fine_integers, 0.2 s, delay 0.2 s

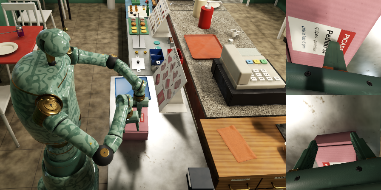R 442 -144 966, 16 -1 -99, -99 5 -16, 68. L 503 15 907, 0 -21 -98, 100 -6 1, 0. Base. Camera 384 -1093 2045, 9 75 -66, 99 -10 3
44152,-14415,96551,-20873,21970,-1789,6792,50290,1516,90744,21709,20367,-2199,0,0,0,0

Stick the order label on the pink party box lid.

48327,-20749,97754,-21629,22809,-39,7992,47583,1642,91146,21720,20397,-2328,1,2,-9,-3
